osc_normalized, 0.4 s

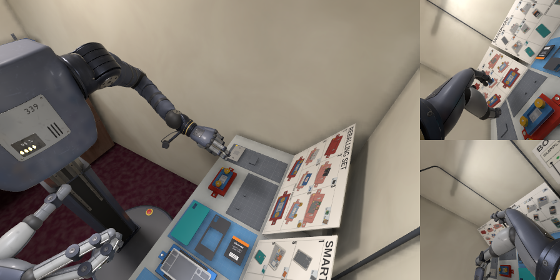R 431 -47 470, 3 100 0, 100 -3 -9, 96, tips 15 -12 123, 21 106 124, 4 106 125, -13 107 122, -28 104 102. L 394 373 169, 59 26 -77, -81 25 -54, 65, tips 15 -6 124, 24 -87 126, 6 -87 126, -10 -40 66, -22 -39 59. Camera 669 -42 739, -43 57 -70, 82 56 -5

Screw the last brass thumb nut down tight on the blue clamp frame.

done
